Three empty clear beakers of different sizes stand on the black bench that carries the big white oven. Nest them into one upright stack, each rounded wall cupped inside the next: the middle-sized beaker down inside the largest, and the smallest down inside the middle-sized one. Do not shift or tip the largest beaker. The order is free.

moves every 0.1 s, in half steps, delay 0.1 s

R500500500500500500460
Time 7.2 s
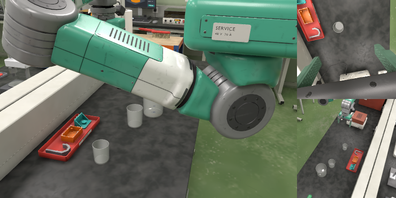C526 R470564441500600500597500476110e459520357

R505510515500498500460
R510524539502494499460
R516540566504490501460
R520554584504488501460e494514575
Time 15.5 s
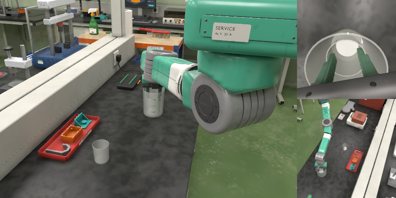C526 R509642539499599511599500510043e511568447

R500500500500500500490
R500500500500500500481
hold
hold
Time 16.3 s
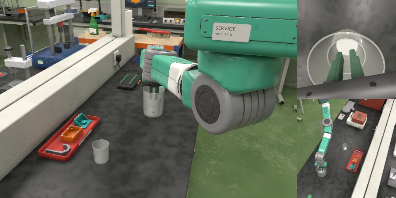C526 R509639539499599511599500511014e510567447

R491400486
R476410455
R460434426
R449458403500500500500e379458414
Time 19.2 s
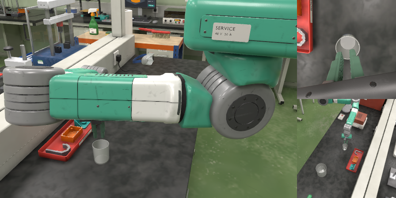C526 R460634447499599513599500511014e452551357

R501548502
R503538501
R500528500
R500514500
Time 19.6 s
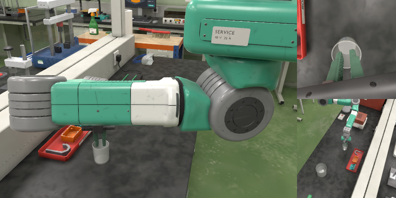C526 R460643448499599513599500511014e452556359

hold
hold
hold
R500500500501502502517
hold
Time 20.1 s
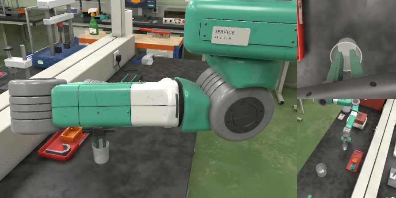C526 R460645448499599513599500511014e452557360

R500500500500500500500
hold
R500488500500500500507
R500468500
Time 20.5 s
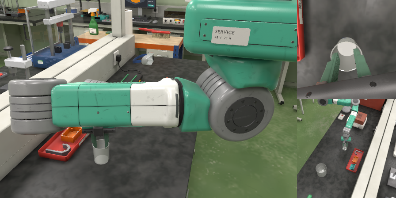C526 R460645448498599513599500511030e452557360

R501440502
R502414506
R507398517e503442503
R517398534e503442524
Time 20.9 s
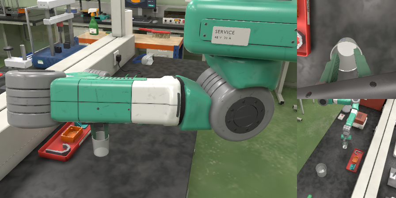C526 R461634448498599513599501510031e452551358

R531410558e503452551
R540426574e504464568
R546442586e507474582
R550456593e511486595
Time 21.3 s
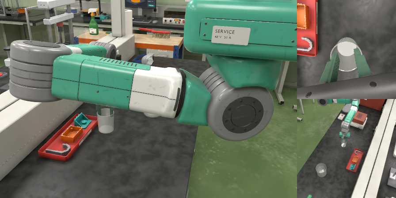C526 R466616458498599513599501510031e453541367

R551470597e516490598
R552478599e521498602
R552486601e528500602
R555492602502500499500e534504602
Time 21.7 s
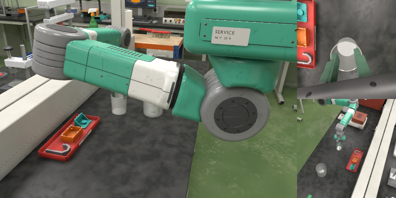C526 R476608477498599512599500510031e457539387

R553496603e540508601
R552498601e545514597
R552500601e554512598
R553502603e561516596
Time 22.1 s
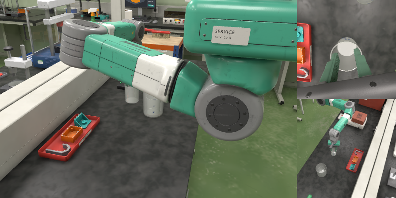C526 R487607498499599513599500510031e465540408

R552500601e569516594
R552502601e579514593
R552502601
R550502600
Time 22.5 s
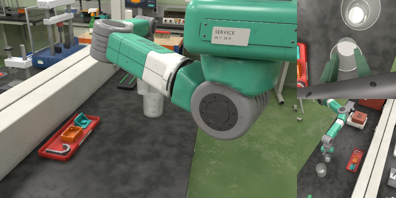C526 R499607519499599512599500510031e479543427

R544502587
R534502567
R519502540
R506500519
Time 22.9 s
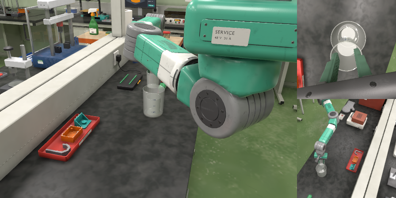C526 R508607536499599512599499510031e499548443

hold
hold
hold
R498524501
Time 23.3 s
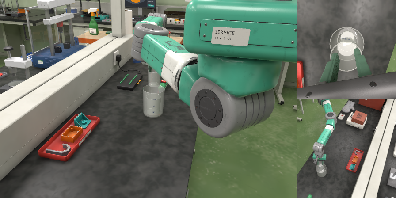C526 R509607538499599513599500510031e502549444

R496550501
R498570501e504528505
R498574501e503530503
R501576502
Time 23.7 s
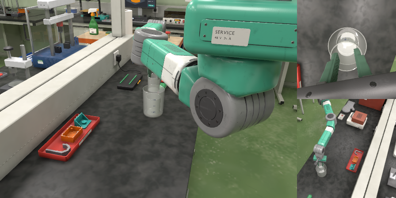C526 R509616539499599513599500510031e503553445

R500580500
R500576500
R500574500
R500560500
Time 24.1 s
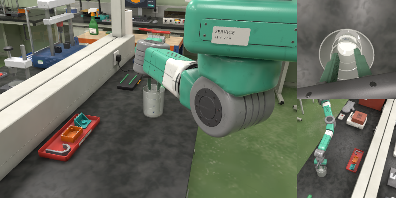C526 R509632539499599513599500510031e504561445

R500542500
R498528501
R500522500
R500512500
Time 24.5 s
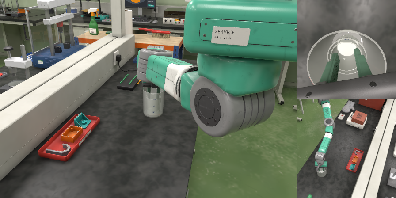C526 R509642539499599513599500510031e507567446

hold
hold
hold
R500500500500500500490
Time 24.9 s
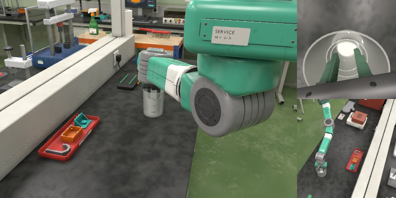C526 R509643539499599513599500510031e507568446

R500500500500500500490
R500500500500500500493
hold
hold
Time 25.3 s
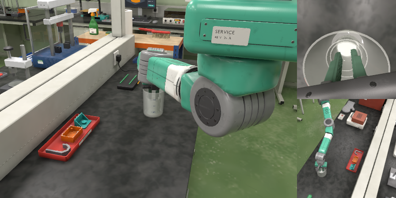C526 R509643539499599513599500510014e507568446

hold
R500496500
R500470500
R501440502
R499408503e480446496
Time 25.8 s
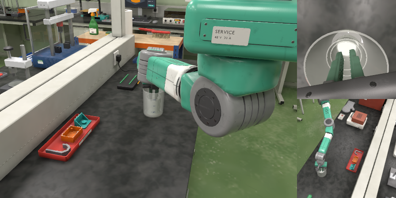C526 R509641538499599513599500510014e506567446

R502392499e483432499
R499382498
R500384500500500500540
R500408500500500500540
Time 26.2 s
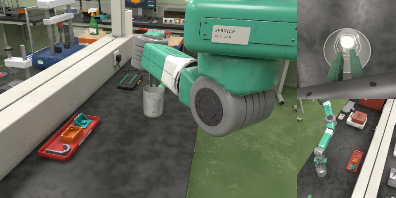C526 R509620539498599514599500510014e502554445

R500434500498500501540
R499466498497500499540
R502486499499500498540
R500500500500500500533
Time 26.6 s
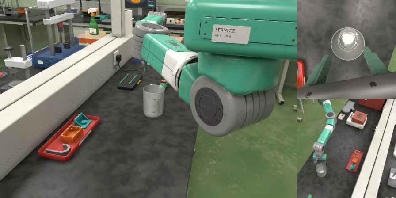C526 R509606539498599513599500510077e503548445

hold
hold
hold
hold
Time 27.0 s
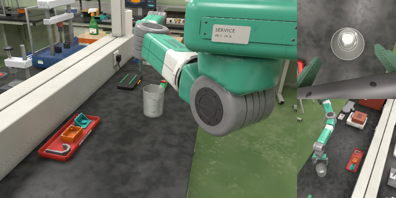C526 R509606539498599513599500510110e503548445

hold
hold
hold
hold
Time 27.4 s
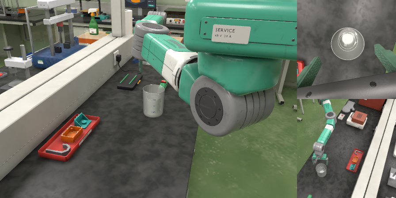C526 R509606539498599513599500510110e503548445

hold
hold
hold
hold
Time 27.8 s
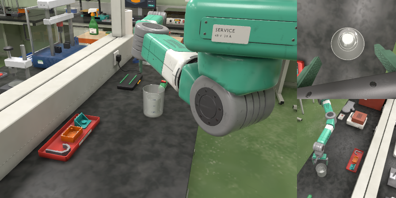C526 R509606539498599513599500510110e503548445

done
